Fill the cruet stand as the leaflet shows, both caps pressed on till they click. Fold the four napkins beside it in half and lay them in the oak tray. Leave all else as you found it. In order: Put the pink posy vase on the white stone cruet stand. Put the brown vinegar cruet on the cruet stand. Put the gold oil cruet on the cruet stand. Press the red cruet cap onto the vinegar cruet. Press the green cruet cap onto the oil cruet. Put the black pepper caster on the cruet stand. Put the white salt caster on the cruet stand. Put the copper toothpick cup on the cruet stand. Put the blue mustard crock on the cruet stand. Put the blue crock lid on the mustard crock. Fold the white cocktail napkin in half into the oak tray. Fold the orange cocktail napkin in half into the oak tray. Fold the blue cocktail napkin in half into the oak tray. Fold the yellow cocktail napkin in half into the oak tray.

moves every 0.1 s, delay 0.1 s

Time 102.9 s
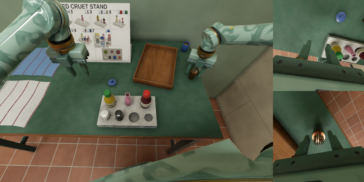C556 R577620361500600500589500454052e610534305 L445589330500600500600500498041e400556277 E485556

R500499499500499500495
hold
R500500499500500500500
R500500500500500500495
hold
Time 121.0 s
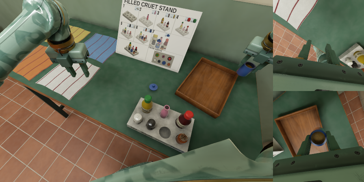C556 R618593343514598516574500433043e635537266 L445589330500600500600500498041e400556277 E485556

R462488482499493501500e499502501
R461489483499493501500e498499505
R460492484499492501500e497496509
R459496485499492501500e496495513
R457498487499493501500
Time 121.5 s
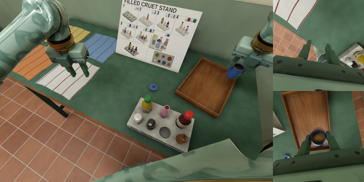C556 R595586333512598518583500445043e634536269 L445589330500600500600500498041e400556277 E485556

R457499488499493501500
R457499488500492500500
R457499488500492500500
R457500488499493501500e487486530
R458500488499493501500e484485530
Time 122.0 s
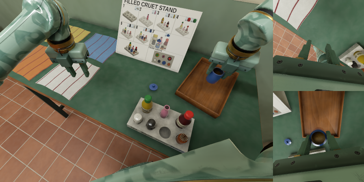C556 R574585327510598519589499455043e630532280 L445589330500600500600500498041e400556277 E485556

R458499488500492501500e479486532
R456499487500492501500
R456499487499492501500
R457499488499492501500
R457499487499493501500
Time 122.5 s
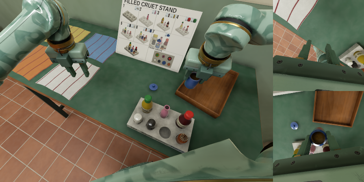C556 R550585320507598520595499468043e617524298 L445589329500600500600500498041e400556277 E485556

R457499487499493501500
R456500487499492501500
R456500487500492501500
R457499487500493501500
R457499487499493501500
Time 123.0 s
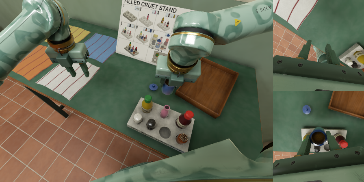C556 R525585313504598521599499483043e590520317 L445589329500600500600500498041e400556277 E485556

R458499487499493501500
R466499490500494501500
R476499493500496501500
R488500496
R496500498499499500500
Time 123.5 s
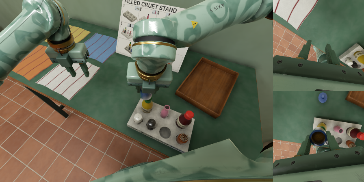C556 R508584309502598521600500492043e574520322 L445589330500600500600500498041e400556277 E485556

hold
hold
B500500499
B499501492
B496502478
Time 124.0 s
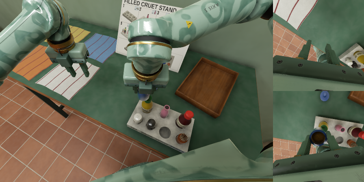C556 R507584308501598520600500493043e573520322 L445589330500600500600500498041e400556277 E485556

B494503463
B492505450
B490506441
B489506434
B489507432
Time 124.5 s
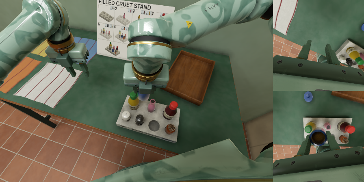C556 R507584308501598520600500493043e570520324 L445589329500600500600500498041e399556275 E485556

B489507431
B490506437
B492505446
B493504457
B495502471
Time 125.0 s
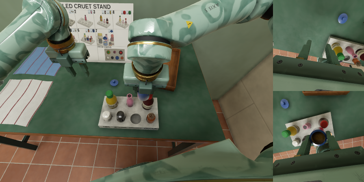C556 R507584308501598520600500493043e571520323 L445589330500600500600500498041e399556276 E485556

B498501486
hold
hold
hold
R501499499
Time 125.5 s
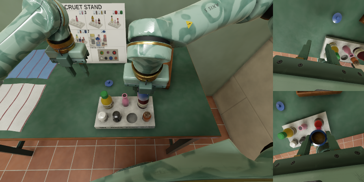C556 R507584308502598520600500493043e573520322 L445589329500600500600500498041e400556277 E485556

hold
hold
R496501496500499500500
R492503492
R487505489500498500500
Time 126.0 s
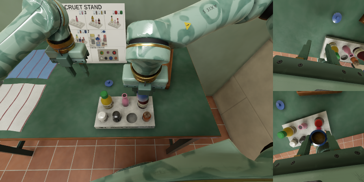C556 R506585307501598520600500494043e570520322 L445589329500600500600500498041e400556277 E485556

R483507486500496500500
R482508484500496500500
R483510485500497501500
R488514489500498501500
R493518492500498500500
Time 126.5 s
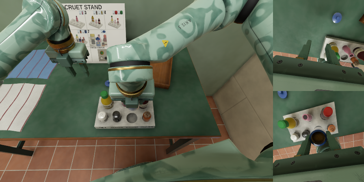C556 R497590300500598521600500500043e560523324 L445589330500600500600500498041e400556277 E485556

R496522496
R499524498
R501525499
R501524499
R500519499
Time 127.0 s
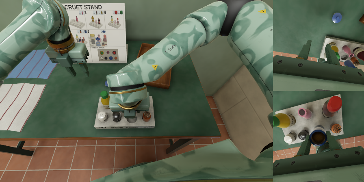C556 R496603299500598521600499501043e555530324 L445589329500600500600500498041e400556277 E485556

R500513499
R500506499
R500501500
hold
hold
R500500499
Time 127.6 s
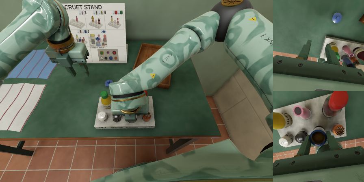C556 R496609299500598521600500501043e554535324 L445589330500600500600500498041e400556277 E485556

R500501499
R500503500
R500504500
R500504499
R501504499
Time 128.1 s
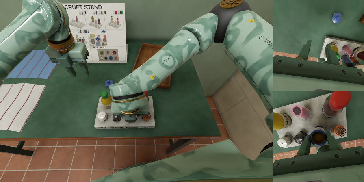C556 R496610299500598521600500501043e554535324 L445589329500600500600500498041e400556277 E485556

R501504500
R500504500
R500504499e502507500
R500504499
R500504500
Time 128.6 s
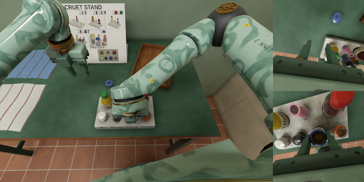C556 R496614299500598521600499501043e554539324 L445589330500600500600500498041e400556277 E485556

R500504500
R500503499
hold
R501500499
hold
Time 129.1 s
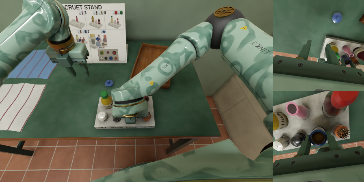C556 R496615299500598521600499501043e554540324 L445589330500600500600500498041e400556277 E485556

hold
R500499500
R500500500
R500501500
R500503499
R500505499
R500507499
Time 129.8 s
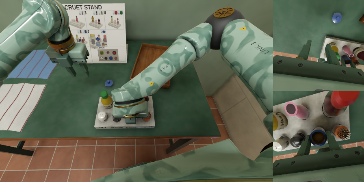C556 R496616299500598521600499501043e553540324 L445589330500600500600500498041e400556277 E485556

R500506499
R500504500500500501500
R500503500
hold
hold
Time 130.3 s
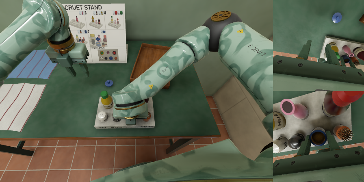C556 R496618299500598521600500501043e553542324 L445589330500600500600500498041e400556277 E485556

hold
R501502500
R501501500
R501501500500500500510
R501500500500500500507
hold
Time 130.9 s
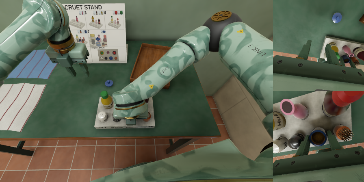C556 R496619299500598521600500501052e553542324 L445589330500600500600500498041e400556277 E485556

hold
hold
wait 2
R500492500
R500484500
R500475499
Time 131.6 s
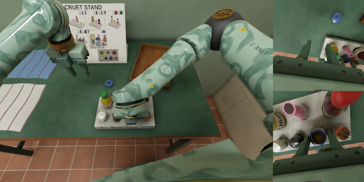C556 R496616299500598521600500501050e554541324 L445589330500600500600500498041e400556277 E485556

R500469500
R500467500
R500466500
R501467500
R503469502
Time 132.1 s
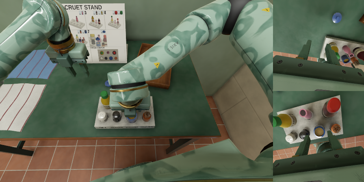C556 R496599299499598521600501501050e556530324 L445589330500600500600500498041e400556277 E485556

R513475507500501499500e519486499
R525483513
R534489519500502500500
R540492521500502500500
R542493521500502499500
